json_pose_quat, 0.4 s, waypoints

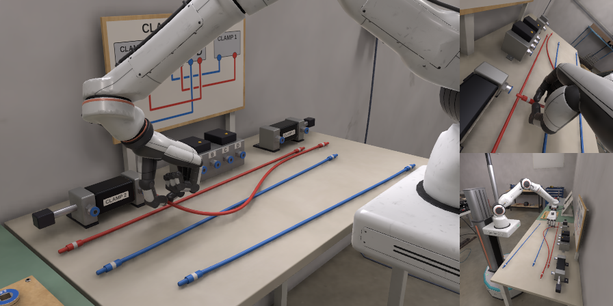R 575 264 36, 3 -1 -100, -5 -100 0, 0, tips 23 53 156, 27 75 158, 9 62 99, -14 58 88, -30 56 79. Base. Camera -125 802 473, 65 -68 -34, -72 -69 -1
{"arm": {"position": [0.575, 0.264, 0.036], "rotation": [0.002, 1.000, -0.023, 0.017], "gripper": 0.000, "thumb": [0.023, 0.053, 0.156], "index": [0.027, 0.075, 0.158], "middle": [0.009, 0.062, 0.099], "ring": [-0.014, 0.058, 0.088], "little": [-0.030, 0.056, 0.079]}, "base": [0.000, 0.000, 0.000]}

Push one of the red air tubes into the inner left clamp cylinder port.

{"arm": {"position": [0.584, 0.259, 0.035], "thumb": [0.025, 0.058, 0.153], "index": [0.028, 0.070, 0.155], "ring": [-0.014, 0.058, 0.087], "little": [-0.029, 0.056, 0.079]}, "base": [0.000, 0.000, 0.001]}
